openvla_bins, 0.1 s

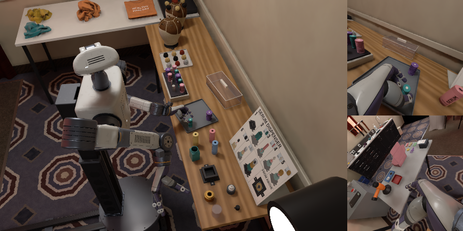R 4 312 1081, 66 75 -5, -75 66 0, 96, tips 15 -12 123, 21 106 124, 4 106 125, -13 107 122, -28 104 102. L 98 18 1834, 72 67 19, -46 67 -58, 20, tips 15 -23 124, 15 -72 126, 6 -43 74, -10 -40 66, -21 -39 60. Base. Camera 1439, -5 -68 -74

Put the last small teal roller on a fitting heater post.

128 128 128 128 128 128 255 128 128 128 128 128 128 128 128 128 128 128 128 128 128 128 128 130 130 128 128 128 33 128 123 127 128 131 127 128 128 128 128 128 128 128 128 127 128 128 128
